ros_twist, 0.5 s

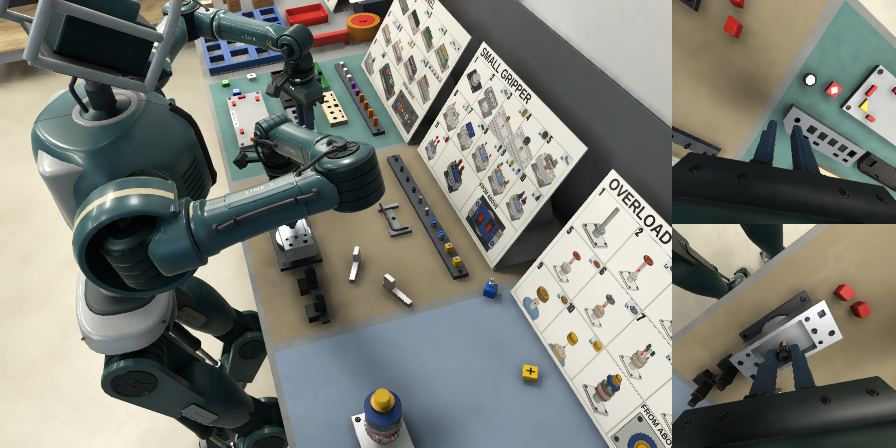R 292 40 85, 2 0 -100, 33 94 0, 20. L 390 316 111, 0 1 -100, -35 94 1, 20. Base. Camera 200 -889 938, 14 71 -69, 96 -26 -7

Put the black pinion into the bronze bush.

right_twist: {linear: {x: -0.009, y: 0.004, z: -0.004}, angular: {x: -0.05, y: -0.21, z: 0.19}}
right_gripper: {position: 0.000}
left_twist: {linear: {x: 0.000, y: 0.000, z: 0.000}, angular: {x: 0.00, y: 0.00, z: 0.00}}
left_gripper: {position: 0.020}
cmd_vel: {linear: {x: 0.000, y: 0.000}, angular: {z: 0.000}}
